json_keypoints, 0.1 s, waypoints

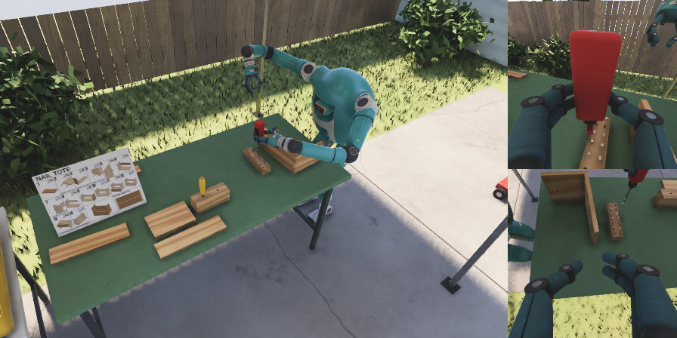R 466 -275 299, 10 59 -80, 100 -5 8, 28, tips 0 -23 146, 12 22 147, -12 22 147. L 642 26 240, 24 -95 -20, -97 -24 0, 35, tips 0 25 145, 12 -27 146, -12 -27 146. Base. Camera 1545 1197 1359, -44 -58 -68, -83 56 5
{"right": {"points": [454.0, -345.9, 394.7, 441.7, -273.5, 296.8, 489.5, -275.8, 300.9], "thumb": [0.0, -22.9, 145.7], "index": [11.5, 22.2, 146.5], "middle": [-11.5, 22.2, 146.8]}, "left": {"points": [613.0, 140.1, 264.1, 615.1, 19.4, 240.4, 668.4, 32.8, 240.3], "thumb": [0.0, 25.3, 144.6], "index": [11.5, -26.7, 146.2], "middle": [-11.5, -26.8, 146.3]}, "base": [0.0, 0.0, 0.000]}

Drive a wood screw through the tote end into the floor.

{"right": {"points": [453.7, -347.5, 394.1, 441.2, -274.0, 296.9, 489.5, -276.4, 301.0], "thumb": [0.0, -24.3, 146.2], "index": [11.5, 22.8, 147.0], "middle": [-11.5, 22.1, 147.3]}, "left": {"points": [622.9, 142.2, 235.7, 620.7, 22.8, 211.9, 661.4, 29.2, 211.9], "thumb": [0.0, -12.3, 125.1], "index": [11.5, 6.3, 133.2], "middle": [-11.5, 6.2, 132.3]}, "base": [-0.6, -0.3, 0.000]}
